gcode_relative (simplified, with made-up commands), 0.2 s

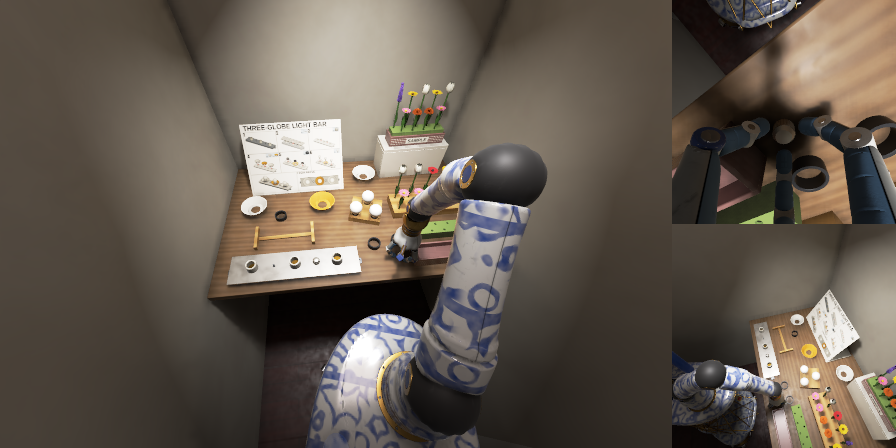R 478 3 24, 0 -1 -100, 74 67 -1, 36, tips 0 -26 147, 23 13 146, -22 13 147. Base. Camera 14 164 754, 61 11 -79, 17 -98 0

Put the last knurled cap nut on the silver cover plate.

G91 G1 X0.0 Y-0.2 Z-8.1 A0.0 B0.0 C0.0 S34.0
M100 (thumb) 0.0 2.5 0.0
M100 (index) -2.8 -0.8 -0.1
M100 (middle) 2.5 -1.4 0.0
